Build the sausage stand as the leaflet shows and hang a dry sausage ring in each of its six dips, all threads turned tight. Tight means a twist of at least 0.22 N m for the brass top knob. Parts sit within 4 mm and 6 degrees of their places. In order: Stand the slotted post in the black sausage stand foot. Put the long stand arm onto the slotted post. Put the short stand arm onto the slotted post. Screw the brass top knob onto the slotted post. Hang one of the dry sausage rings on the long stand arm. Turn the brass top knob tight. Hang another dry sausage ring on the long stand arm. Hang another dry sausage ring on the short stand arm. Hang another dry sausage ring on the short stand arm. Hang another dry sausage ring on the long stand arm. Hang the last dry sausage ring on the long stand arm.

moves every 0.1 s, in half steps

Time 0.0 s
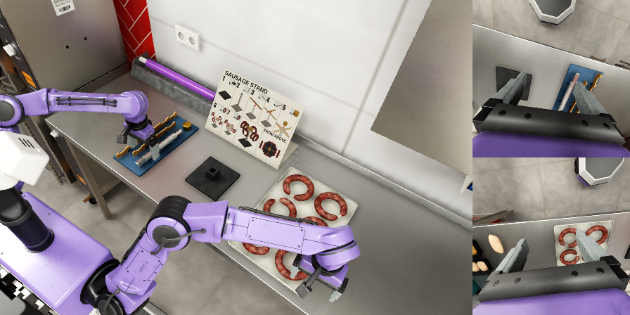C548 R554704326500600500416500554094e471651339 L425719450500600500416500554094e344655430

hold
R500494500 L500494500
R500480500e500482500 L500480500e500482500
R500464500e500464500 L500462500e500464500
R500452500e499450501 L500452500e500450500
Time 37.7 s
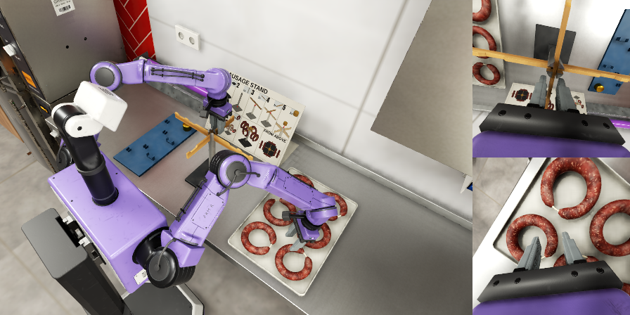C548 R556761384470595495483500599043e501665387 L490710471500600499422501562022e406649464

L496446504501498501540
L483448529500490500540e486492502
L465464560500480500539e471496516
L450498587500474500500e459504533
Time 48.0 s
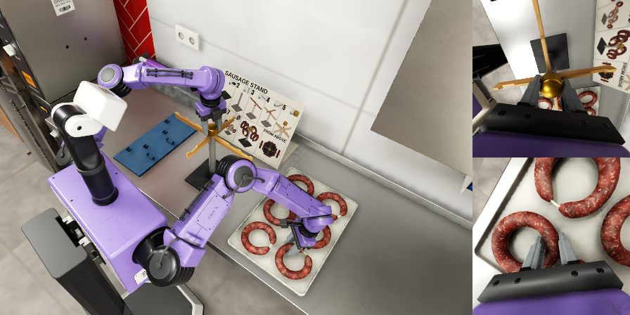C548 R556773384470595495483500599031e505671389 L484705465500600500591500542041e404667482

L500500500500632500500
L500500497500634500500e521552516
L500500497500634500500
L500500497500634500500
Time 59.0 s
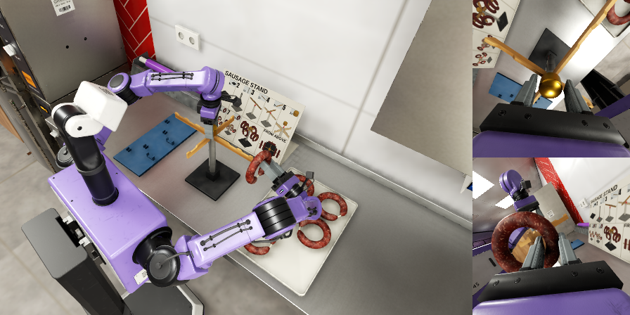C548 R532718440434471569559536572031e528676358 L485706464500600500488500401054e408678486

L500498500500366500500e481450485
L499498499500368500500
L499500499500368500500
L500500500500368500500e485452478
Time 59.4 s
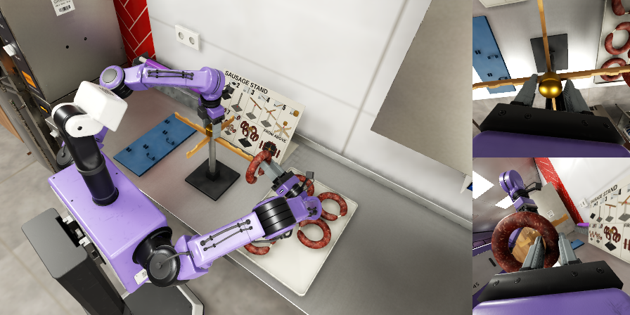C548 R532718440434471569559537572031e528676358 L485706464500600500565500424054e404668483

L500498500500366500500
L499498501500366500500e487456474
L497498500500366500500
L497500500501368501500
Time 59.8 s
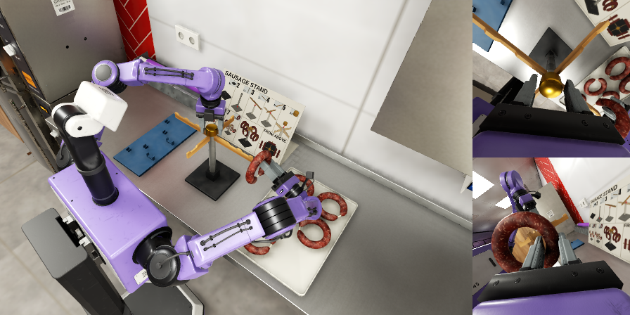C548 R533718440434471569559537572031e528676358 L484706465500600499600500497054e402660478

L499498499501368501500e493454463
L500498500500368500500
L500498500500368500500
L500500500500368500500e496460452
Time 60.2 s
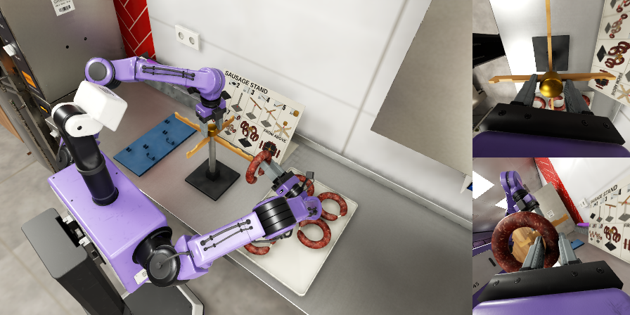C548 R532718440434471569559537572031e528675358 L484706465500600500571500571054e401652471

L499500499500366500500
L499500499500366500500
L500498500500366500500e502464446
L500498500500368500500
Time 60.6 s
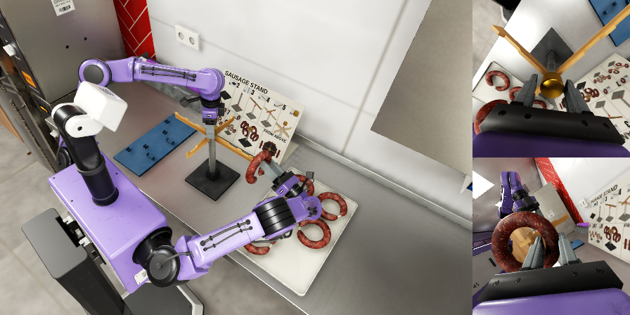C548 R532718440434471569559537572031e528676358 L485706464500600500495500600054e401645461

L500498500500368500500
L499500501500368500500e509476439
L499500499500366500500
L499500499500366500500
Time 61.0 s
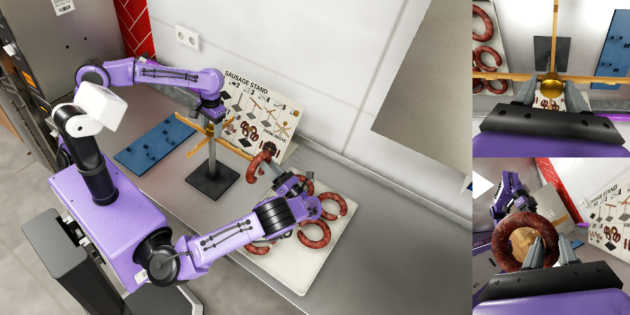C548 R532718440434471569559537572031e528676358 L484706464500600500423500564054e402640451

L499498499500368500500
L500498500500368500500e518490443
L500498500500368500500
L499500501500366500500e513496464
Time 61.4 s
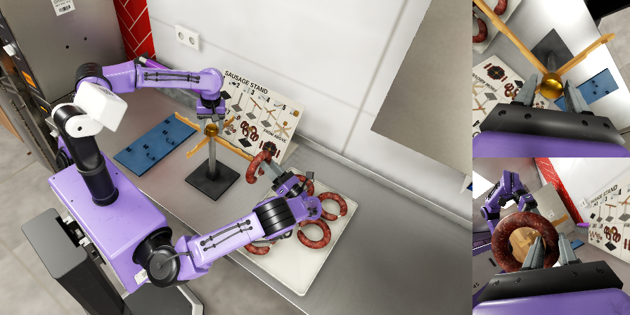C548 R532718440434471569559537572031e528676358 L485706464500600500401500488054e405638439

L499500501500366500500e506498480
L499500501500374500500
L500500500500414500500e506500486
L500500500500458500500
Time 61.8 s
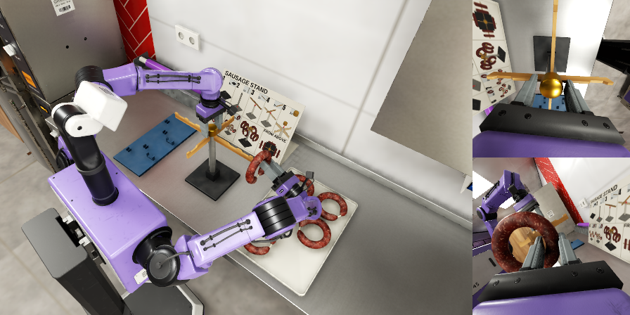C548 R532718440434471569559537572031e528676358 L484706465500600500431500428054e407638435

hold
L499500499500498500460
L497500500500500500460
L497500500500500500460
hold
